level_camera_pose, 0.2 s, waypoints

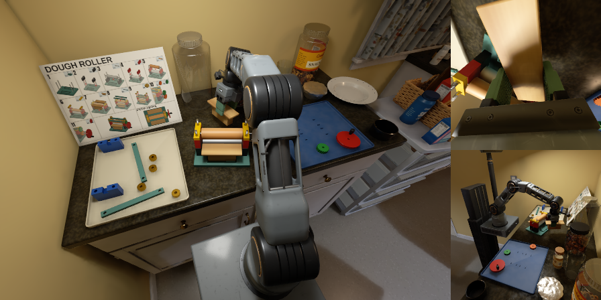R 1 494 603, -22 96 -19, 73 28 62, 50. Base. Camera 602, 0 78 63, 100 0 0
R500624401478596481573528562050 B500500500

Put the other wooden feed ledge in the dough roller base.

R500623398480595476562531572040
